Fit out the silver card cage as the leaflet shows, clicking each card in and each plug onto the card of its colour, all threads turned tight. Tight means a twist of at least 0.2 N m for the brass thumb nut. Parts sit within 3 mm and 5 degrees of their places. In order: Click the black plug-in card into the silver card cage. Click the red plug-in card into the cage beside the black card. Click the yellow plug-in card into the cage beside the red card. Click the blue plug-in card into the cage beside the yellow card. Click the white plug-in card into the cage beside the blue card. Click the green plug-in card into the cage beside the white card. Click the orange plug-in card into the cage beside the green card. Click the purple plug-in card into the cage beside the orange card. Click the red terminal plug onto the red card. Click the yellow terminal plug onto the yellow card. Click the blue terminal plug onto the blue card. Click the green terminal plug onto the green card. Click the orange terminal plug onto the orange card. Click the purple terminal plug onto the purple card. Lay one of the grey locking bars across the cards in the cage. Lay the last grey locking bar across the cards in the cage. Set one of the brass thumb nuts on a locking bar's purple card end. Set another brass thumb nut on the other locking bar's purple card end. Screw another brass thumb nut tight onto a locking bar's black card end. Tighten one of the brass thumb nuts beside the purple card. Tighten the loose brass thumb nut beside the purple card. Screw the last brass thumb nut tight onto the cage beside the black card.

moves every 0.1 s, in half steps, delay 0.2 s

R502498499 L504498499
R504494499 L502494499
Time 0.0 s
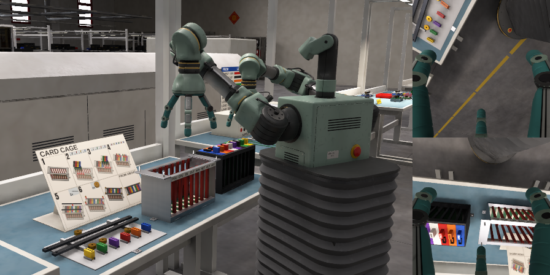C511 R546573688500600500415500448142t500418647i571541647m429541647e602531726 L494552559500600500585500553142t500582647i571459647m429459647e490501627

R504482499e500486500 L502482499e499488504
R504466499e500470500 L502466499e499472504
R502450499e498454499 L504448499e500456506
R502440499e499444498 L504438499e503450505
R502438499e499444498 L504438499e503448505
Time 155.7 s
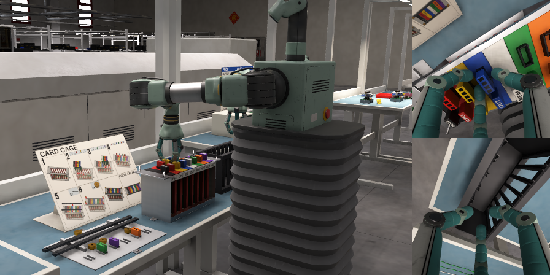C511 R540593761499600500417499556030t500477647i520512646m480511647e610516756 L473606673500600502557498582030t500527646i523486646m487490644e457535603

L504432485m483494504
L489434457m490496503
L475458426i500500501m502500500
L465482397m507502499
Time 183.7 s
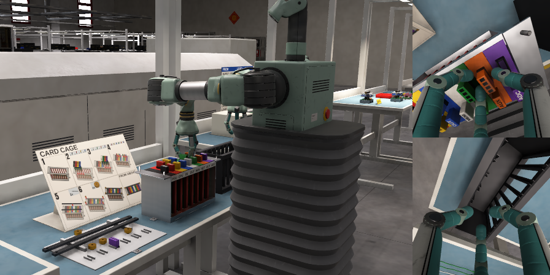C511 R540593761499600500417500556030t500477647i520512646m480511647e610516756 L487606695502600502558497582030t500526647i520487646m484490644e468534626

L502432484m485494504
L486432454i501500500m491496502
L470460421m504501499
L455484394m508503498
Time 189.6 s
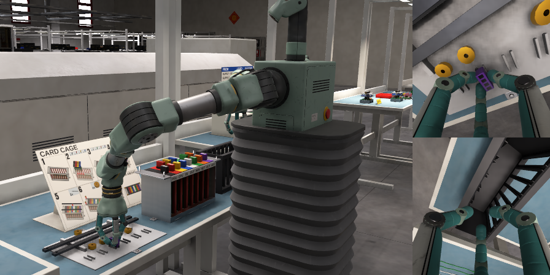C511 R540592760499600500417499556030t500477647i520512646m480511647e609516756 L434649579500600500556500583009t500519646i507494644m494494644e466546532

Lm520515483
hold
L502494499
L502490499
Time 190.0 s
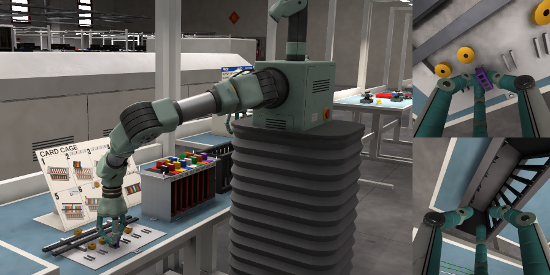C511 R540592760499600500417499556030t500477647i520512646m480511647e609516756 L434649579500600500556500583007t500518646i506494644m495494643e466546532

L502474499
L502450501
L506428508
L512414522
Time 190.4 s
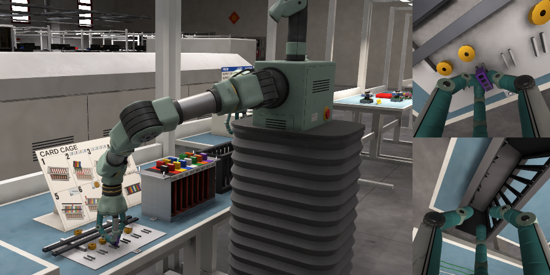C511 R540592760499600500417499556030t500477647i520512646m480511647e609516756 L435643579500600500556500583007t500518646i506494644m495494643e466544531

L524408540
L532402555501500498500
L536400562
L539400567
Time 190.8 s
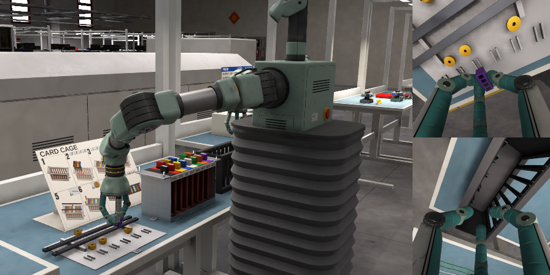C511 R540592760499600500417499557030t500477647i520512646m480511647e609516756 L439626587500600501556500583007t500518646i506494644m495494643e466537528

L539404569
L541406570501500498500e477462537
L542414572
L542424578502500499500
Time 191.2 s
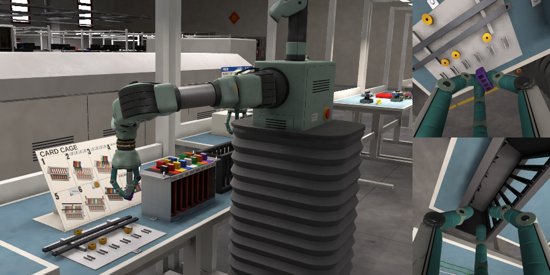C511 R540592760499600500417499556030t500477647i520512646m480511647e609516756 L445611598500600501556499583007t500518646i506494644m495494643e463531532

L543438585
L545452590
L549466597501500498500
L550478603
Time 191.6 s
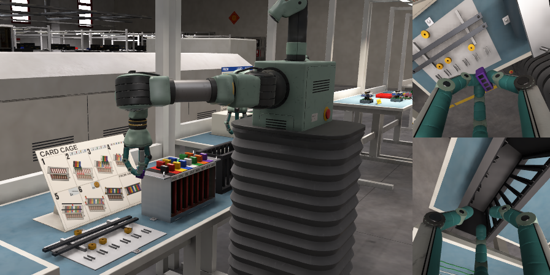C511 R540592760499600500417499556030t500477647i520512646m480511647e609516756 L453599613500600501556499583007t500518646i506494644m495494643e458526543

L551488608
L552494608502502499500
L552498610
L552500610
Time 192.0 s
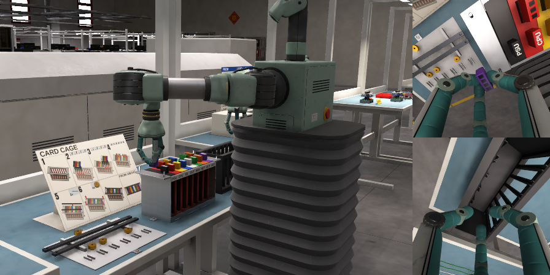C511 R540592760499600500417499556030t500477647i520512646m480511647e609516756 L462596633501600501556498583007t500518646i506494644m495494643e453526563

L552500610
L552498610
L552498610502500499500
L552498610
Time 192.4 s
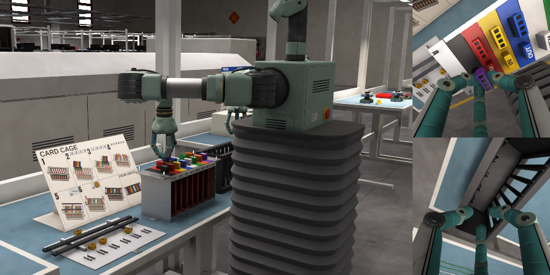C511 R540592760499600500417499557030t500477647i520512646m480511647e610516756 L472596657501600502557498582007t500518646i506494644m495494643e453527585

L552500608
L552498608
L550498610
L550498610502500499500
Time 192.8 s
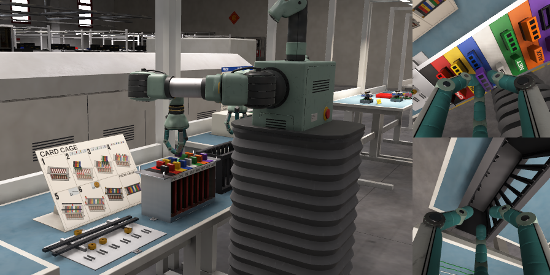C511 R540592761499600500417499557030t500477647i520512646m480511647e610516756 L481597675502600502557497582007t500518646i506494644m495494643e458529607

L552498610
L552498608
L542498587
L524498546
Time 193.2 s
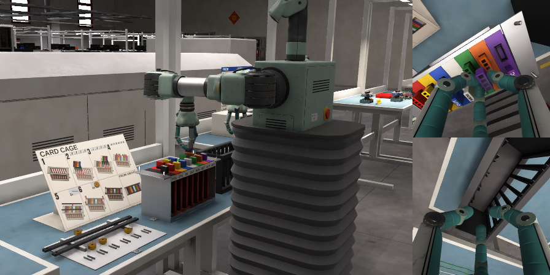C511 R540592761499600500417499556030t500477647i520512646m480511647e610516756 L490597697503600502557496582007t500518646i506494644m495494643e469529627

hold
hold
hold
hold
